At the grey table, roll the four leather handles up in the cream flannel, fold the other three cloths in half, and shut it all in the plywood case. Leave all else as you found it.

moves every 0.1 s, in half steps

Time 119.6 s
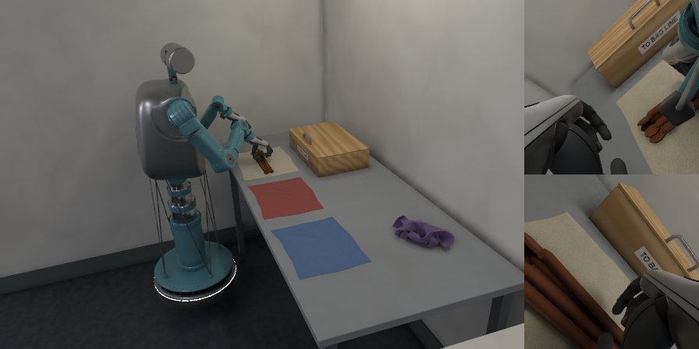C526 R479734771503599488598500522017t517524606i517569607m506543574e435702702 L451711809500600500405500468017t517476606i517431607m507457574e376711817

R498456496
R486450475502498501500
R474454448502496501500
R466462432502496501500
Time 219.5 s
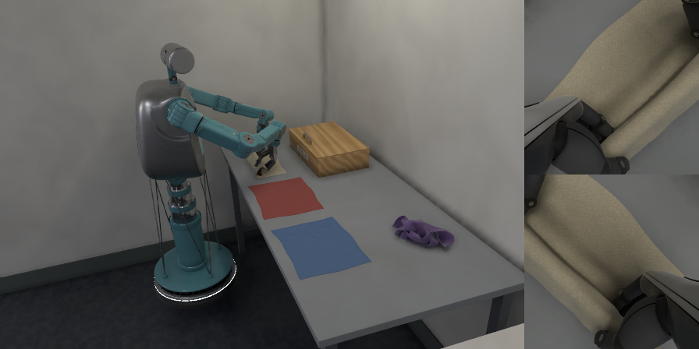C526 R473731745418551476549586514008t515535624i521559625m504556626e462679691 L461731790417551476451414486011t516467624i521441625m504441625e426673834

R500500500496500512500 L500500500496500512500
R500500500496500515500e509486522 L502500501496500515500
R500500500495500516500 L500500500496500515500
R501500498495500516500 L500500500495500516500
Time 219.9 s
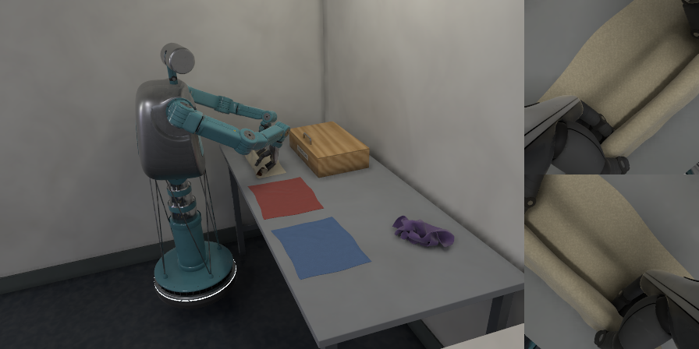C526 R473731744413541475540591511008t515535624i521559625m504556626e463677695 L461731790413542475460409489011t516467624i521441625m504441625e429673830

R500500500495500516500e506484529 L500500500495500516500
R500500500495500514500 L500500500496500515500
R502500501497500510500 L498502499498500513500
R500500500497500508500e502488517 L498502499498500509500
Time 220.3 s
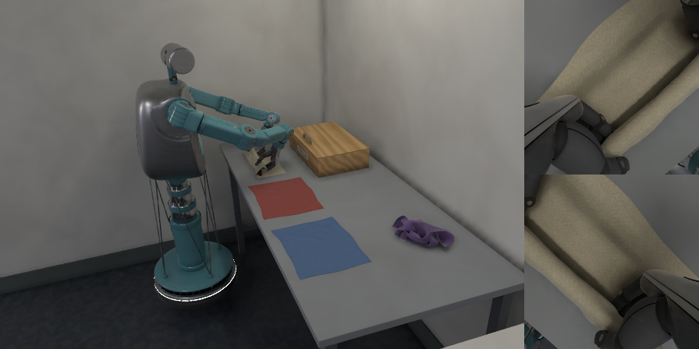C526 R473730745409532474531595509007t515535624i521559625m504555625e464674701 L462730790409532474469405491010t516467624i521441625m504443625e432672824

R498500499499500504500e503490510
Re500496503
hold
hold
